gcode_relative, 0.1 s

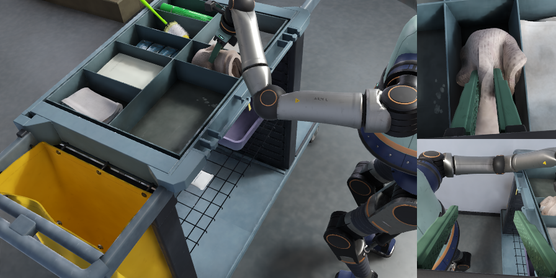R 289 -125 1302, -4 93 -37, 100 2 -5, 80. L 615 132 1104, 46 1 -89, 1 -100 -1, 18. Camera 5 993 1904, 42 -52 -74, -85 -52 -11

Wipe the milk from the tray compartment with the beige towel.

T2 G91 G1 X-0.8 Y-1.1 Z-10.5 A-0.2 B0.5 C0.0 S9.4
